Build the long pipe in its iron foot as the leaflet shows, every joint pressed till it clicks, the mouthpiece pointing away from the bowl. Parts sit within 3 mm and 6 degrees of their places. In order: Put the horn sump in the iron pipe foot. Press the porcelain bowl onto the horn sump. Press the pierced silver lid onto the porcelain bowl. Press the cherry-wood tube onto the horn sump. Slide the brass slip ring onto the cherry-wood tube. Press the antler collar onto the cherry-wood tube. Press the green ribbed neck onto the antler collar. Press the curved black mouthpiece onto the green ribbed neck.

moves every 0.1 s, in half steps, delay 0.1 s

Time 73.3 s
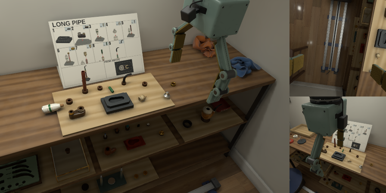C542 R543597379500600500457500590176e455452328

hold
R494500505500496500500
R482502513501488501500
R463504528503476500500
R444506543504462502500
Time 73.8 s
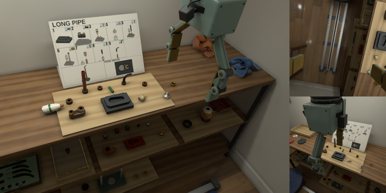C542 R541598381500600501452499588176e455452328

R426506559507450502500
R415508567508442500500
R404510573510436502500
R402510576510434502500
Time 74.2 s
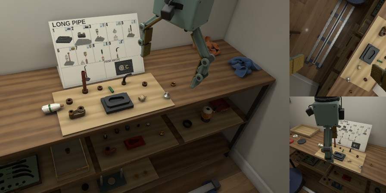C542 R525600393499600504422496563176e448449332

R406510575511434501500
R404508573513436502500
R403508575514436501500
R406510575513436499500
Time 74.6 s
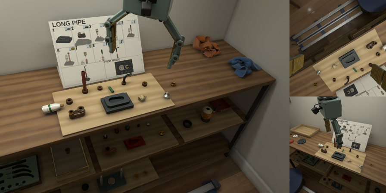C542 R505602409496599510402495519176e438446338

R410508571513440499500
R419508566513446499500
R431508555513454499500
R443504544511462501500
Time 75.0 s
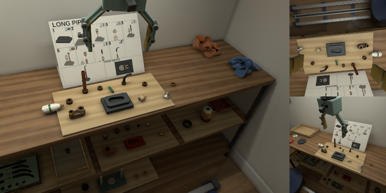C542 R486604423494599514403498476176e431445343

R460502531508472500500
R473502521506482500500
R487500512504492502500
hold
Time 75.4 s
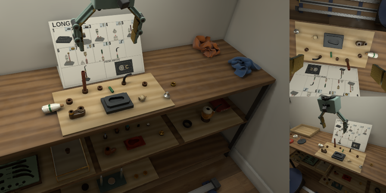C542 R478604429493598517409501458176e427445346

hold
R500500500501500501500
hold
hold
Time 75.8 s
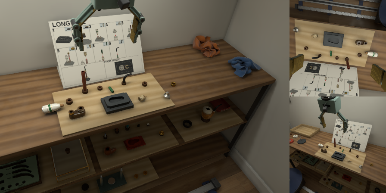C542 R478604430492598518409500458176e427445346

R499504499499504501500
R496510498499512501492
R490518495497526503500
R485526492494540505484
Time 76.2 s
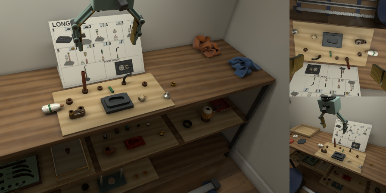C542 R477606429492598517406498467170e427445346

R479536489494552508500
R478544488491562508492
R475546485491568508500
R474548486491568508492
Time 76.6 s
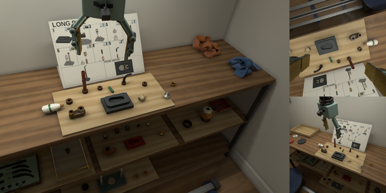C542 R473615427493599515401492510152e427447349

R474548486491568508500
R474546486491568508492
R475546487490568507500
R475546485491570505491
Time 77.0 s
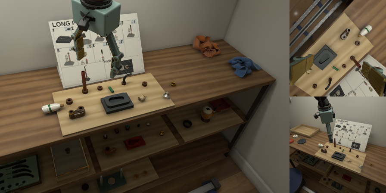C542 R468624424494599512416489552136e427449353

R475548487491570505500
R472546485493568507492
R474546486493568504500
R475546485493568504492
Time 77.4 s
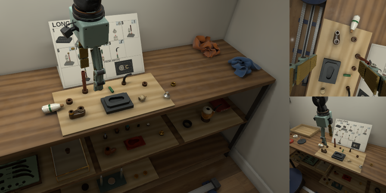C542 R462635421496600509459491591120e427453359

R475546487493570504500
R477546486494570503491
R474546486493570501500
R474548486493568501492
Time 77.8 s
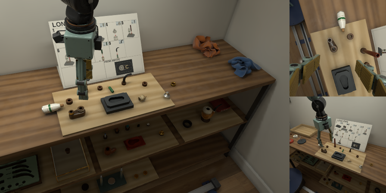C542 R457645418498600505510495599103e428457366

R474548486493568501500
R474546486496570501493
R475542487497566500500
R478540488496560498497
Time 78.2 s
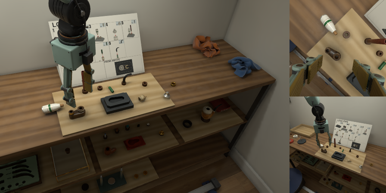C542 R451655415499600503557498582088e428462372

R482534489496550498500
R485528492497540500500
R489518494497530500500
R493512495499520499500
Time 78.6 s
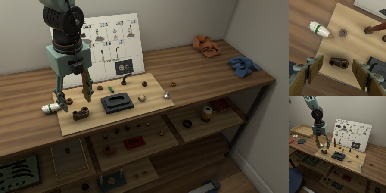C542 R448661413500600500579500561085e427466377

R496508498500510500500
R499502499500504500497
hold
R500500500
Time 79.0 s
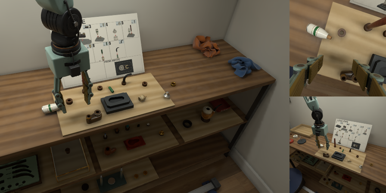C542 R448662413500600500582500557084e427466378

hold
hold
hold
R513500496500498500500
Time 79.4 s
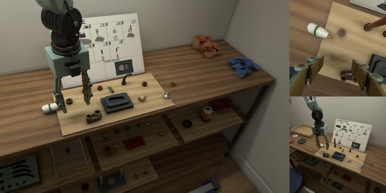C542 R448662413500600500582500557082e427466378

R527500494500496500500
R546500488501494501500
R557502486500492500500
R562502485500492500500
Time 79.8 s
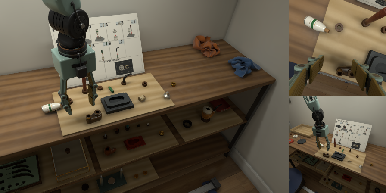C542 R456662411500600500580500560082e433467375

R554500488500492500500
R540498491
R524498494500498497500
R510500499
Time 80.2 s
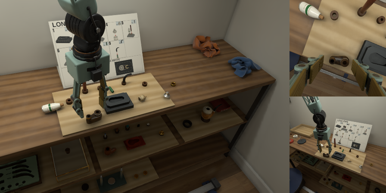C542 R465662409499600500577500563082e439468372

hold
hold
R501510501
R501518501
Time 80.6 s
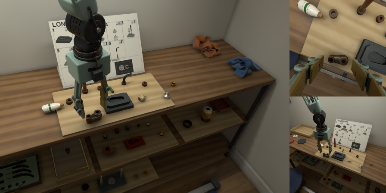C542 R465662409500600500577500563082e439468372

R501528501
R500530500
R500526500500498500500
R500518500
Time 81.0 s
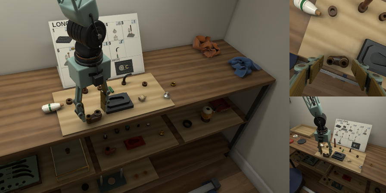C542 R466668409500600500577500564082e442473376

hold
R500504500
hold
R500500500500500500460
R500500500500500500460
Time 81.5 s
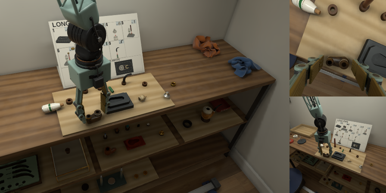C542 R466669409500600500577500564082e442473377

R500500500500500500460
R500500500500500500460
R500500500500500500460
R500500500500500500490
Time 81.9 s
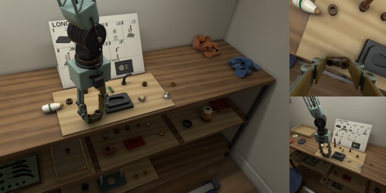C542 R466669409500600500577500564062e442473377

R500500500500500500490
R500500500500500500490
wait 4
R500484500
R500466500
R501438501500490500500
R507422507500476500500
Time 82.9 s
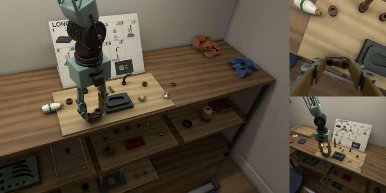C542 R466665409500600500576500564062e439468373

R512434513497454500500
R516464521497438500500
R519490524499428501500
R519496521499426501500
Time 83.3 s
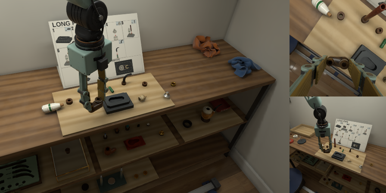C542 R468653412500600500548500588062e436464369

R519500521500428500500
R517500522501430499500
R517500522501428499500
R520500522501428499500
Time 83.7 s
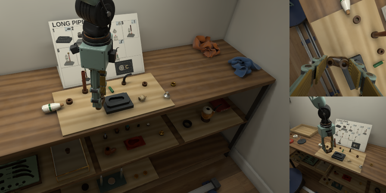C542 R472653416500600499497501600062e438466370

R519502521501428499500
R519500521501428499500
R517500522501428499500
R519500524500428500500
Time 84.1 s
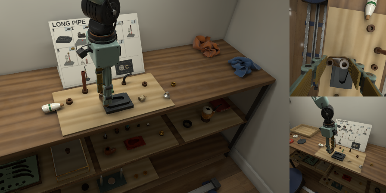C542 R476653421500600500446500584062e439468372

R520500522500428500500
R519500521500428500500
R519500521501426499500
R517500522501428499500
